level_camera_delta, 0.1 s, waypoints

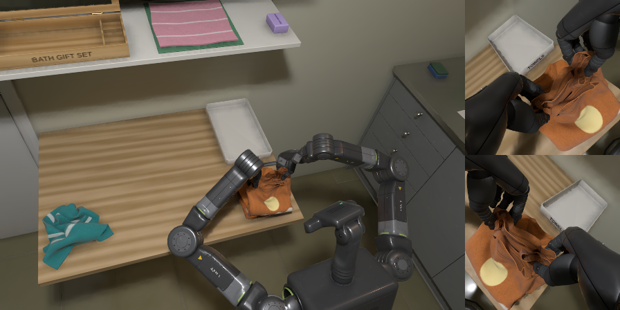R 289 1086 803, -7 96 -26, -62 17 77, 1, tips 19 44 123, 17 61 127, 4 58 124, -12 55 120, -28 55 109. L 187 1086 766, 22 96 -16, 3 -17 -98, 4, tips 12 -38 124, 28 -54 126, 4 -61 127, -13 -51 122, -28 -52 109. Base. Camera 1244, 7 77 63, 100 -9 0

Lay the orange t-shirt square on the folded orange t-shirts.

R492523525497500499499t500524488i502477491m500495498r500501500l500500500 L491523525497500499496t507469486i493517493m500514494r500501499l500500500 B500499500
